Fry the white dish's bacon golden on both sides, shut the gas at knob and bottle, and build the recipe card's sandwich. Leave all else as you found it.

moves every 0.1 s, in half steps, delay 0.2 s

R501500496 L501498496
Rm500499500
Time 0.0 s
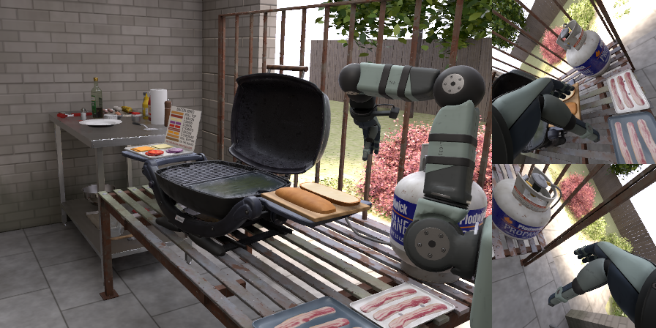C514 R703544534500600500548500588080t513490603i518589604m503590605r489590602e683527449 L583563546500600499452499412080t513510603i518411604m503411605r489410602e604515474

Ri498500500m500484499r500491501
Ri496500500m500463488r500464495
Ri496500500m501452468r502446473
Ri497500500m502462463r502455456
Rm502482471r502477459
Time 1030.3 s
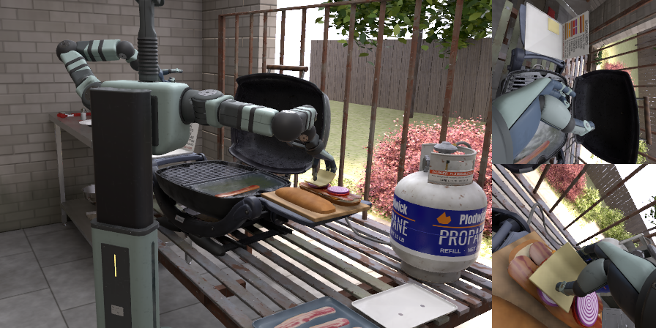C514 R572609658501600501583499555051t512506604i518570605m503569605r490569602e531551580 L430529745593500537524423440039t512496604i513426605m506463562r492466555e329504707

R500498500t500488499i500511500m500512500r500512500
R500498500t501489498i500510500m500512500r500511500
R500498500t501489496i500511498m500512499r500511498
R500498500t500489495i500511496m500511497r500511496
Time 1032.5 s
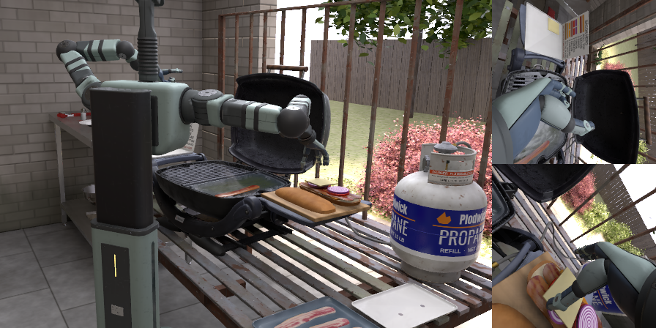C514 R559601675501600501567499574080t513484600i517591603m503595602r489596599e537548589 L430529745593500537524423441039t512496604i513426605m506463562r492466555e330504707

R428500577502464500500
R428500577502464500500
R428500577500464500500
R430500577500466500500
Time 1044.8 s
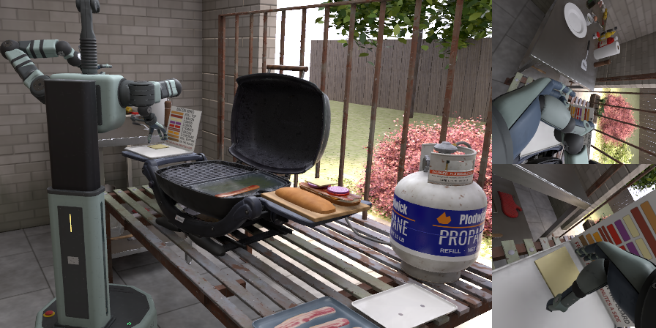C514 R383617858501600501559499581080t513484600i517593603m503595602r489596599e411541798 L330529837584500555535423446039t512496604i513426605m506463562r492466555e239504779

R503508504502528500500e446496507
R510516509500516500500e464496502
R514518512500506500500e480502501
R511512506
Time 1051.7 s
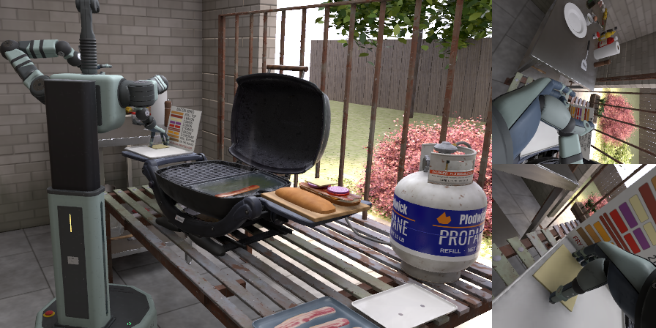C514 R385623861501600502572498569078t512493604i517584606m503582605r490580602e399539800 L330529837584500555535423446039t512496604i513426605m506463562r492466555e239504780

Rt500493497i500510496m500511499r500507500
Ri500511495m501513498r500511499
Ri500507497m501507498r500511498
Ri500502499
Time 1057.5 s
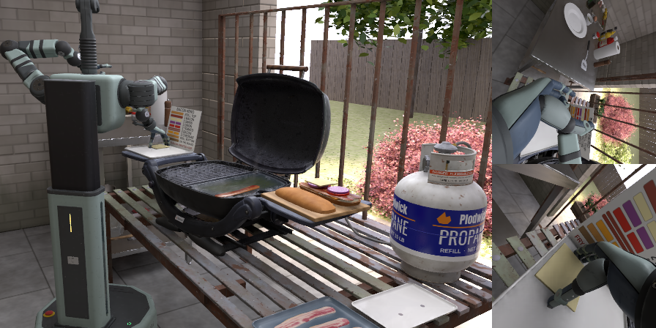C514 R386624861502600501572498569080t513489603i518587605m503589604r490587602e398540800 L329529837584500555535423446039t512496604i513426605m506463562r492466555e239504780

Rm500498501
Rt500506501i500494501m500496500r500496500
Rt500517504i499492502m500494501
Rt500522504i499488503m500492501
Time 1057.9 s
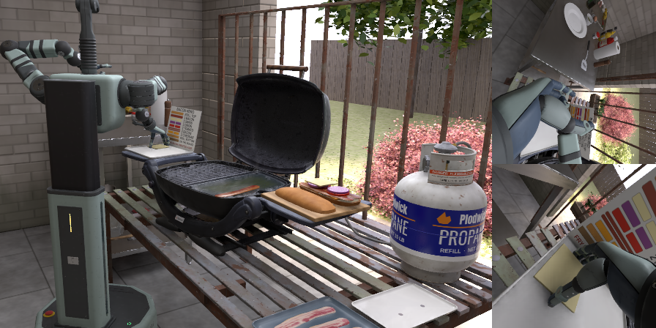C514 R386624861502600502572497569080t513488602i518585605m504588605r490583602e397540800 L329529837584500555535423446039t512496604i513426605m506463562r492466555e239504780

Rt500518504r500497501
Rt500513503i500488501
Rr500496501
Rt500515503i500488501m500494500r500498500
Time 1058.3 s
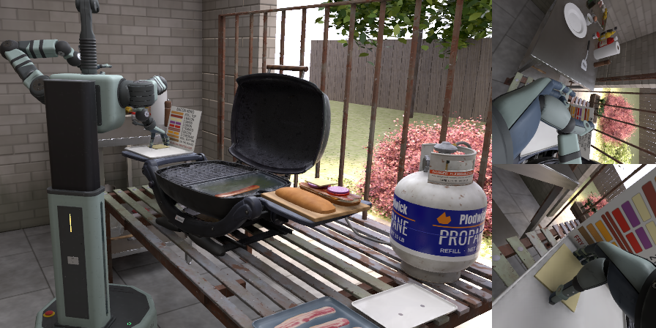C514 R385624861502600502572498569080t513492604i517585605m503586605r490582602e397540800 L329529837584500555535423446039t512496604i513426605m506463562r492466555e239504780

R501506496
hold
hold
Rt500517504r500497500
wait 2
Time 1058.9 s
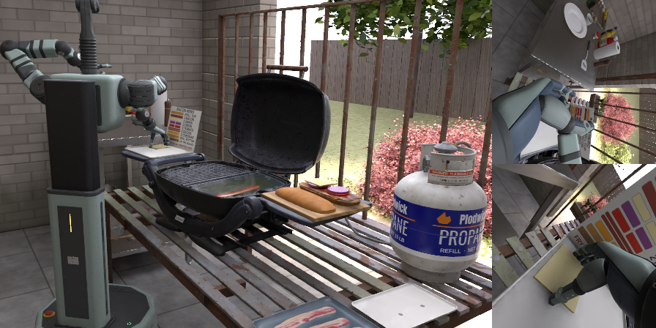C514 R386624861502600502572497569080t512490603i518584605m504584605r490581602e397540800 L329529837584500555535423446039t512496604i513426605m506463562r492466555e239504780

hold
Rr500497501
R501504496
hold
Rt500511503i500491502m500496501r500499500
R501504496t500506502i500494502m500498501
hold
R501502496
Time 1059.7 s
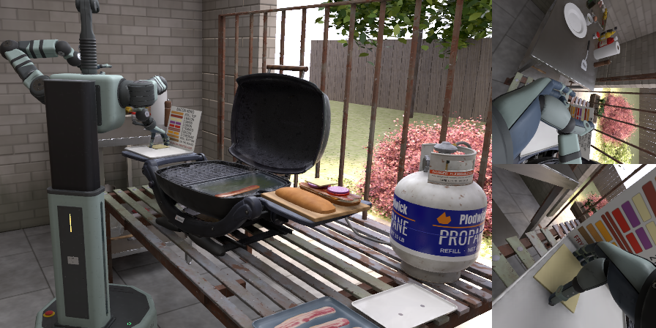C514 R386624861502600501572498569080t513490603i518584605m504584605r490580602e398540800 L329529837584500555535423446039t512496604i513426605m506463562r492466555e239504780

Ri500494501
hold
hold
Rt501507502
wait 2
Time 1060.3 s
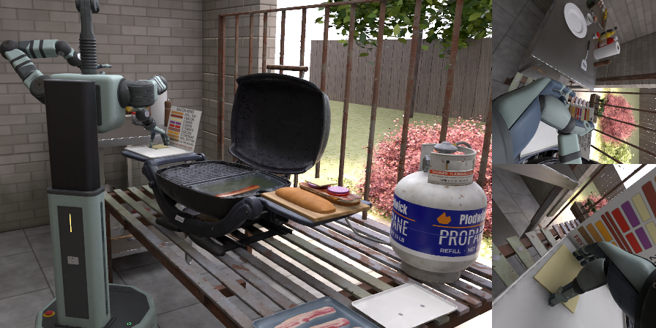C514 R386624861502600501572498569080t512489603i518584605m504585605r490580602e398540800 L329529837584500555535423446039t512496604i513426605m506463562r492466555e239504780

hold
Rm499498500
R501500496t500507502
R503500493
R507498491
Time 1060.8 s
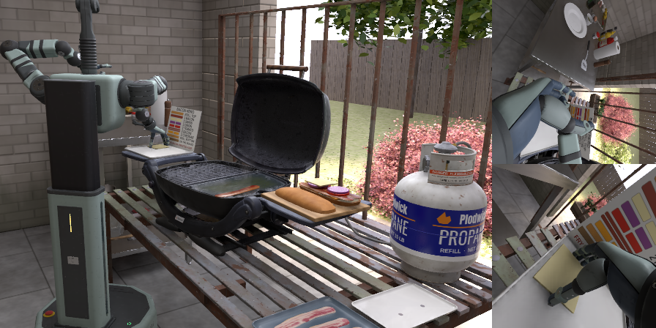C514 R386624861502600501572498569080t513489603i518584605m503585605r490580602e398540800 L329529837584500555535423446039t512496604i513426605m506463562r492466555e239504780

R510498484
R511500480m500498500
R513500480
R513500480r499499500
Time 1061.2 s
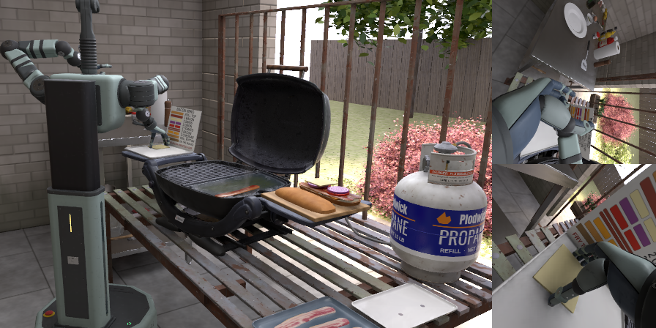C514 R387624858502600501572498569080t513489603i518584605m503584605r490579602e400539800 L329529837584500555535423446039t512496604i513426605m506463562r492466555e239504780

R511500484
R510500488
R507500493
hold
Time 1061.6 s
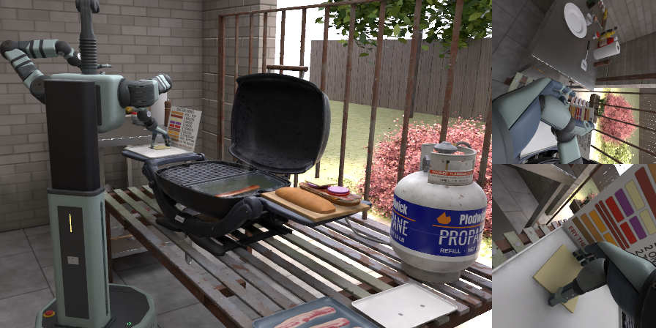C514 R389624855502600501572498569080t513489603i518584605m503584605r489579602e404538799 L329529837584500555535423446039t512496604i513426605m506463562r492466555e239504780

hold
R504490497t500505502i500496501e496486499
R502480498500498500500t500502500i500499500m500499500e495474497
R499478496500488500500t500499500i500501500m500501500r500501500e503470495
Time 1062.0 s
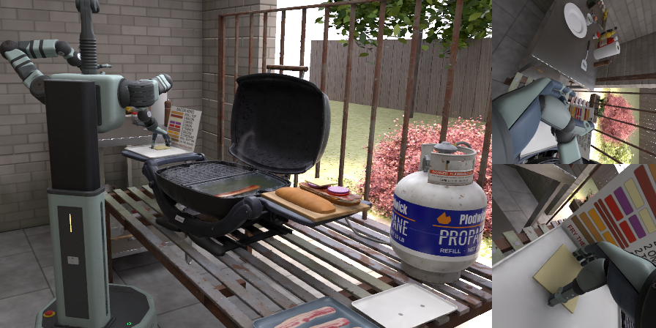C514 R390623855502600501572498569080t513489603i518583605m503584605r489579602e404536799 L329529837584500555535423446039t512496604i513426605m506463562r492466555e239504780

R499482496500476500500e519472493
R501488496500468502500t500497499i500503500m500503500r500502500e535476490
R501494496500464502500t500495497i500507498m500508499r500508500
R501496496500462500500t500492496i500510496m500511497r501513498
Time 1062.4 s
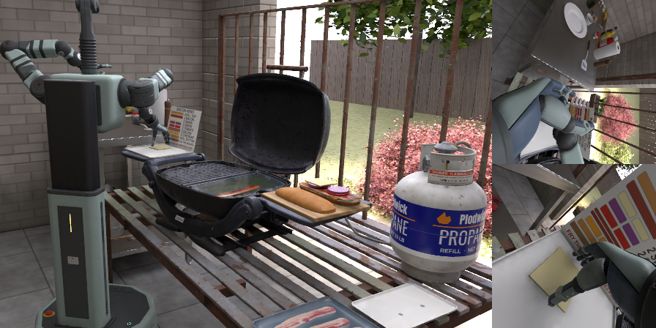C514 R389620855501600501558498582080t513488603i518586605m503586605r489580602e407530798 L329529837584500555535423446039t512496604i513426605m506463562r492466555e239504779

R501496496500462500500i500508496r501515497
R499496496500462500500t500497498i500505497
R499498496500462500500t500501500r500505498
R499496494500462502500
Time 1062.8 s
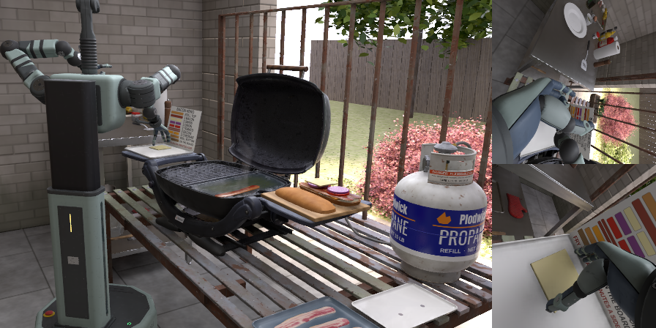C514 R389619854501600501535498594080t513482599i518591603m503595602r490595600e415526795 L330529837584500555535423446039t512496604i513426605m506463562r492466555e239504779

R501496494500462502500
R499496496500462500500
R499498496500462500500
R499496496500462500500i500503498
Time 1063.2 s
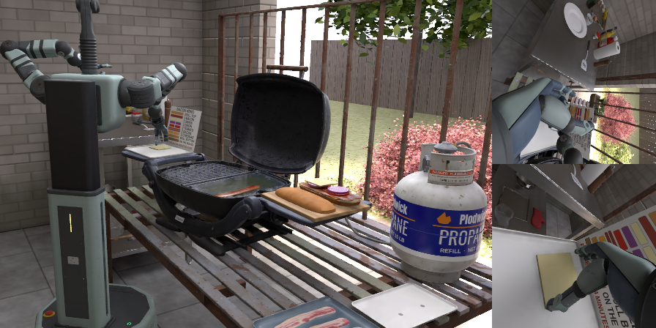C514 R388619854500600501507499600080t513484600i518592603m503596602r490596599e423524791 L330529837584500555535423446039t512496604i513426605m506463562r492466555e239504779

R499496496500462500500i500503498
R499496496500462502500i500503498
R499498496500462502500i500503498
R501498496500462500500i500504498
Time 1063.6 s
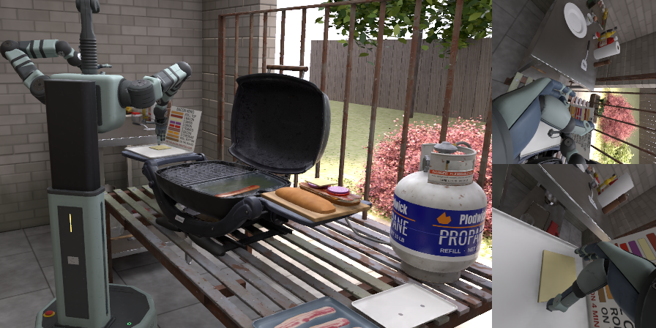C514 R388618853499600501478499598080t513484600i518592603m503596602r490596599e428523789 L330529837584500555535423446039t512496604i513426605m506463562r492466555e239504779

R501496496500462500500e517510493
R499496494500462500500
R499498494500464500500
R499498496500464500500i500503498
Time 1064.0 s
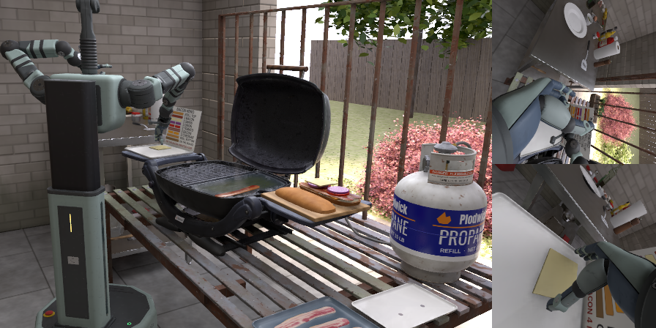C514 R388618853499600501448499586080t513484600i518592603m503596602r490596599e432524787 L330529837584500555535423446039t512496604i513426605m506463562r492466555e239504779

R500502498500468500500i500503498
R507512503500478500500i500503498
R509520507500490500500i500503498
R507514503i500503498
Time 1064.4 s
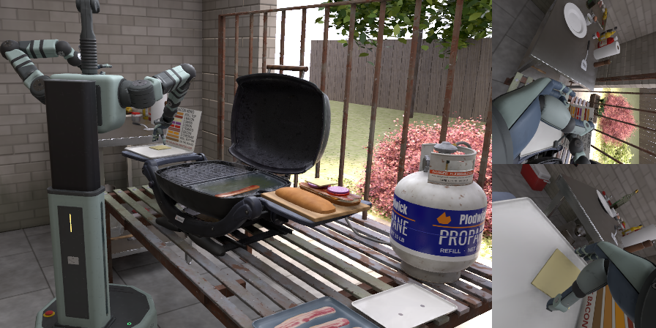C514 R388619853499600501433499574080t513484600i517592603m503596602r490596599e432526787 L330529837584500555535423446039t512496604i513426605m506463562r492466555e239504779

Ri500503498
Ri500503498
Ri500503498
Ri500504498
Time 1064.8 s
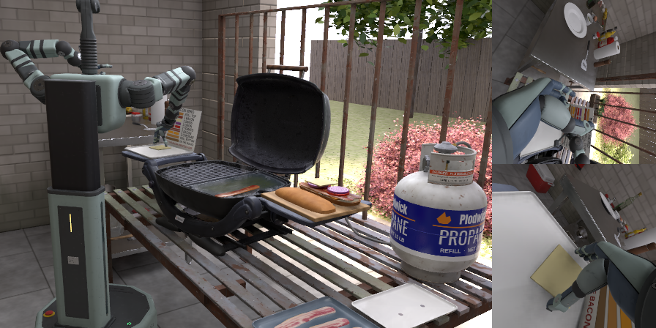C514 R389621854499600501432499573080t513484600i517592603m503596602r490596599e432528788 L330529837584500555535423446039t512496604i513426605m506463562r492466555e239504779

hold
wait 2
R498506498502494502500
R498514498502490502500
R498516498
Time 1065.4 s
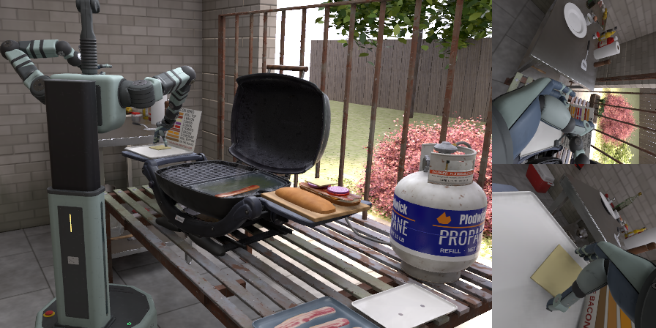C514 R389622854498600501430498571080t513484600i517592603m503596602r490596599e432528788 L330529837584500555535423446039t512496604i513426605m506463562r492466555e239504779

R500514498500498500500
R500508498
hold
hold
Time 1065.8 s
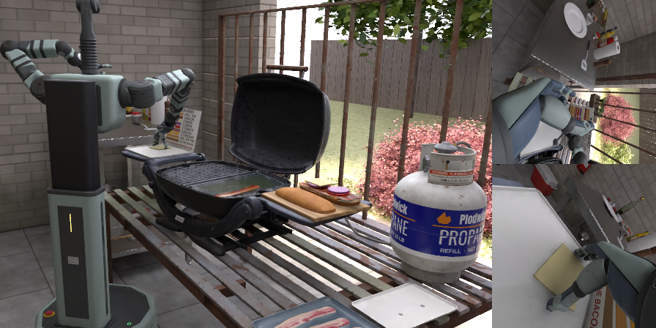C514 R389625854498600501429498570080t513484600i517592603m503596602r490596599e431531789 L330529837584500555535423446039t512496604i513426605m506463562r492466555e239504779

Rt500501501i500497501m500497501r500498501
R500496498t500505503i500492503m500494503r500495503
Rt500508504m500491503r500492503
Rt500510504i501495501m500489502r500489502
Rm500495501r500490501
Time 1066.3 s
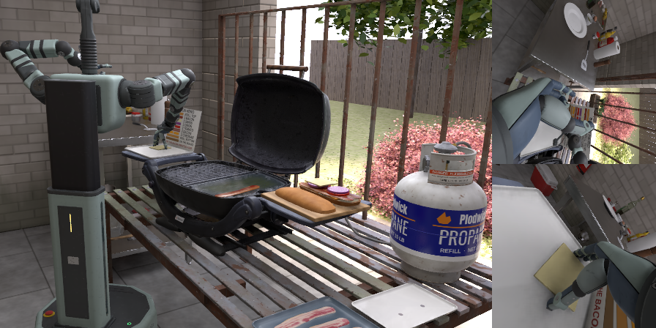C514 R389624854498600501429498570080t513488603i517585606m503589605r490590601e431531789 L330529837584500555535423446039t512496604i513426605m506463562r492466555e239504779

Rt500499500i500502499m500496500
Rt500501500i500499500m500499500r500496500
Rt500506502i500496501m500498500r500499500
Rt500509502m500498500r500498500
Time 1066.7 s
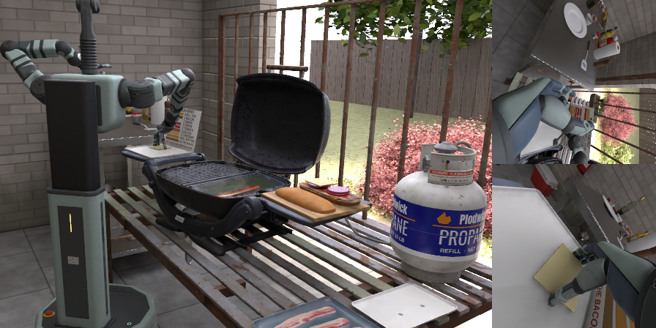C514 R388624854498600501429498570080t513488603i518585605m503585605r490582602e431531789 L330529837584500555535423446039t512496604i513426605m506463562r492466555e239504779

Rt500509503i500495501m500496500
Rr500498501
Rt500508502i500494501r500497501
hold
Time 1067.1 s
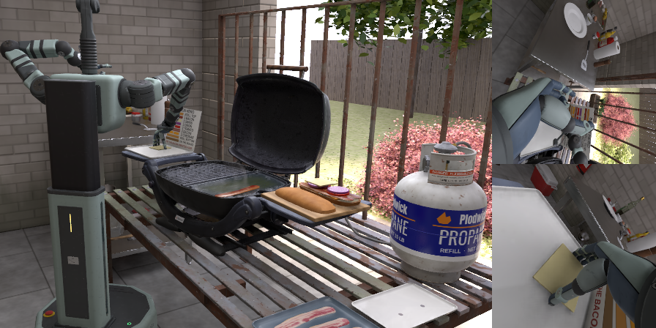C514 R388624854498600501429498570080t513490603i518584605m503584605r490581602e431531789 L330529837584500555535423446039t512496604i513426605m506463562r492466555e239504779

Rr500499500
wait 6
R502498498
hold
hold
hold
Ri499495501
hold
R500498498
R500496498
hold
R502496498
R502496498t500507502i500496501
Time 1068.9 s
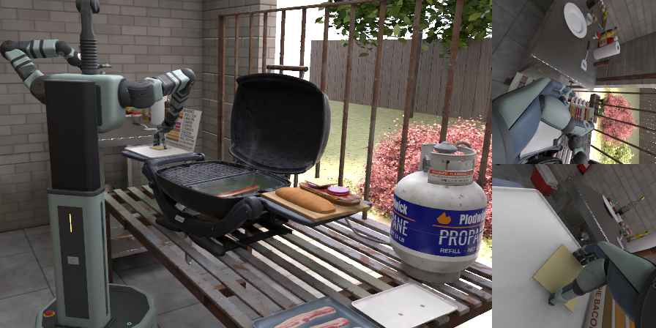C514 R389624854498600501429498570080t513491604i517583605m503584605r490580602e431530789 L330529837584500555535423446039t512496604i513426605m506463562r492466555e239504779

Rt500509502i500494500m500496500
R500496498t500509502m500495500r500499500
Rt500510502i500495500
R500494498t500511502m500493500
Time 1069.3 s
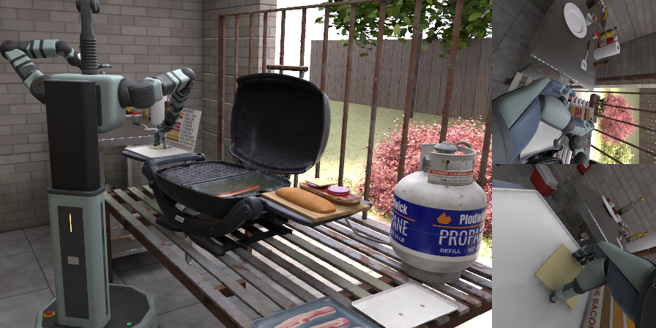C514 R389623854498600501429498570075t513494605i517580606m503583605r490580602e432530789 L330529837584500555535423446039t512496604i513426605m506463562r492466555e239504779

R500494498t500512502m501491500r500499500
R500494498t499511502
Rt500511502i500497501m500493501r500499500
R500496498t500506500i500496500m500498500r500499500
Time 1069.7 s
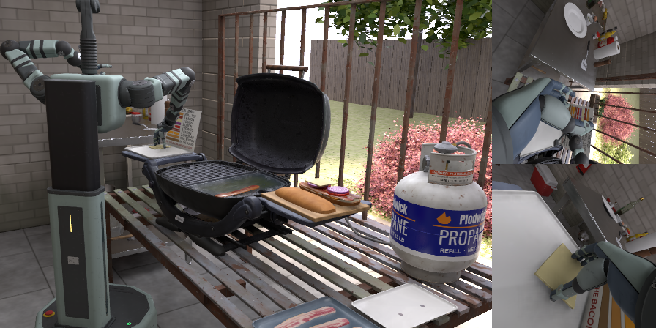C514 R389622854498600501429498570065t513500606i517576606m503579605r490579602e432529788 L330529837584500555535423446039t512496604i513426605m506463562r492466555e239504779

R502494498t500490498i501502499m500501500
Rt500492498i501503499r500498500
Rt500493498m500501500
Ri500501500
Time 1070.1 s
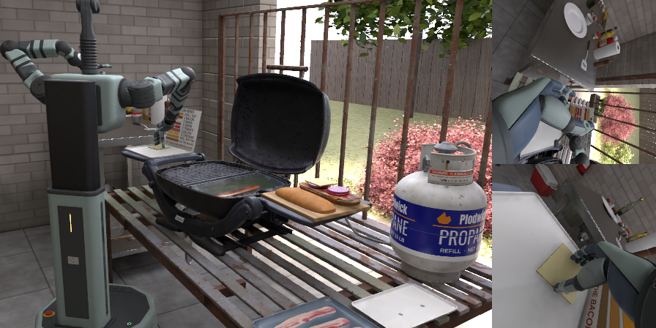C514 R389622854498600501429498570063t513501606i518575605m504576605r490578602e432529788 L330529837584500555535423446039t512496604i513426605m506463562r492466555e239504779

Rt500502499
Rt500497500i500505500m500506500r500506500
R500498498t500493500i500509500m500509500r500509500
Rt500490499i500509500m500512500r500511500
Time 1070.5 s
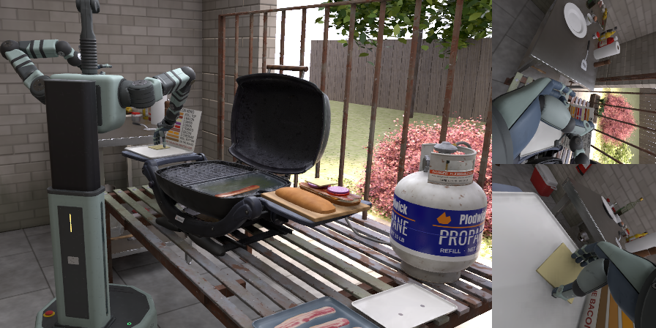C514 R389622854498600501429498570065t513500605i518577606m504577605r490578602e432529788 L330529837584500555535423446039t512496604i513426605m506463562r492466555e239504779

Rt500489497i500511497m500512499r500511498
Rt500492496i500508496m500509497r500509497
Rt500494497m500506498
hold
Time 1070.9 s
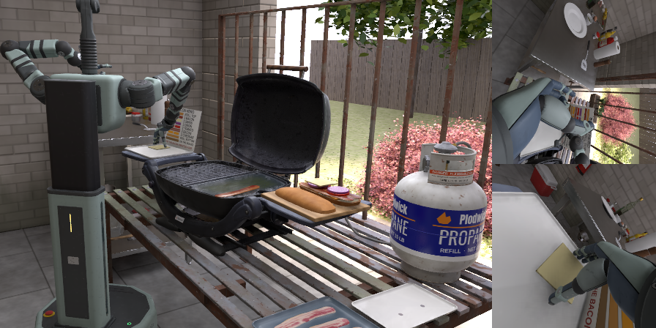C514 R389622854498600501429498570080t513488603i518588604m503592604r490591601e432529788 L330529837584500555535423446039t512496604i513426605m506463562r492466555e239504779

hold
Ri500504498
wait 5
R496504501
R493508505
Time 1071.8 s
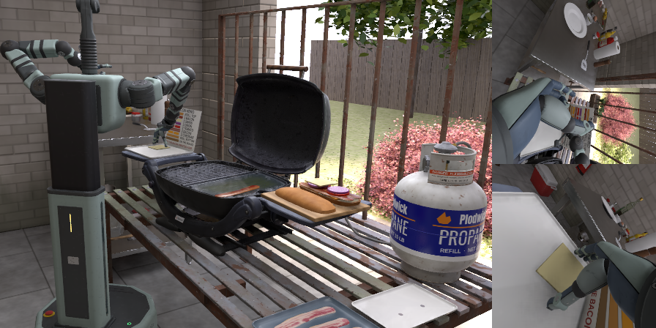C514 R389622854498600501429498570080t513485601i518590604m503594603r490594599e432529788 L330529837584500555535423446039t512496604i513426605m506463562r492466555e239504779

R493510505
R493508505
hold
R498500498
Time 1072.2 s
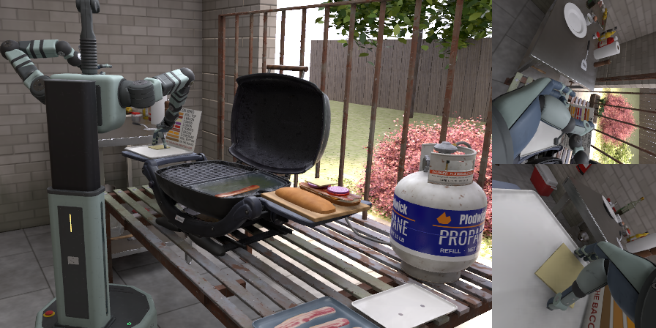C514 R387624856498600501429498570080t513485601i518590604m503594603r490594599e430531790 L330529837584500555535423446039t512496604i513426605m506463562r492466555e239504779

Ri500503498
Ri500503498
Rt500501501i500497501m500497501r500500501
Rt500505503i500494502m500494502r500496502
Rt500508504m500491502r500493503
Rt500506502i500496500m500495501r500490502
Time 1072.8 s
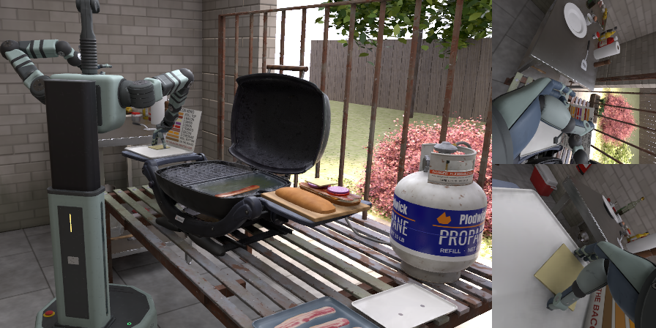C514 R387624856498600501429498570080t513485601i517588605m503593604r490594600e430531790 L330529837584500555535423446039t512496604i513426605m506463562r492466555e239504779

Rt500501500i500503499m500496500r500496501
Rm500499500r500496500
Rt500508502i501500500m500498500r500496500
Ri500499500
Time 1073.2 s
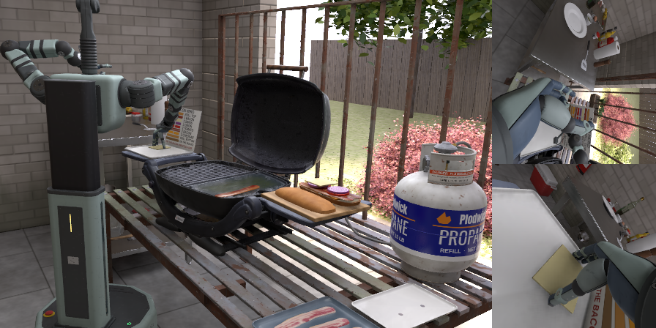C514 R387624856498600501429498570080t513489603i517584606m503586605r490586602e430531790 L330529837584500555535423446039t512496604i513426605m506463562r492466555e239504779

Rt500511503i500495500m500495500r500495500
Rr500495500
R502502498i500496500
R502506498i500497500
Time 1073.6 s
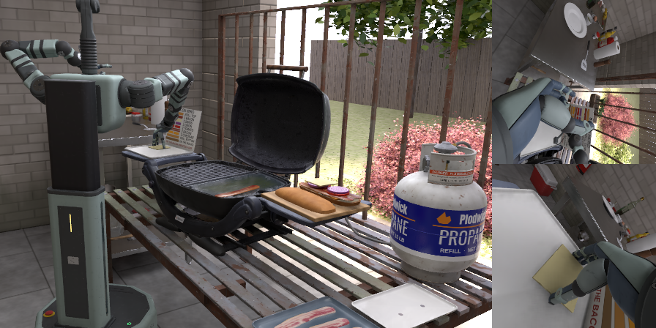C514 R387623856498600502429498570078t513492604i517582606m504582605r490580602e430531790 L330529837584500555535423446039t512496604i513426605m506463562r492466555e239504779

R502508498t500510502m500498500r500505500
R502510498500500498500t500511503i500497500
hold
Rt500514503i500496500m500498501
